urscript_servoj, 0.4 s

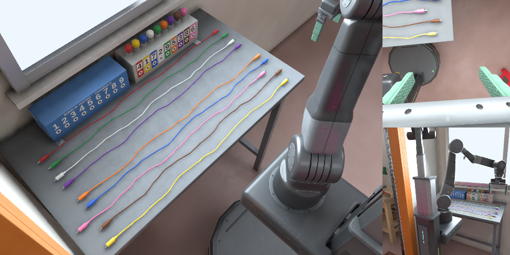R joints 50 22 85 0 74 -50, 294 -382 1068, 0 0 -100, 0 -100 0, 110. Torso joints 443. Base. Camera -22 532 1847, 38 -38 -84, -71 -71 0
servoj([0.8775, 0.3788, 1.4796, -0.0018, 1.2852, -0.8783])
rq_move(0)
set_torso([0.443])
set_base([0.000, 0.000, 0.0000])

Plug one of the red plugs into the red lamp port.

set_base([0.010, 0.014, 0.0001])
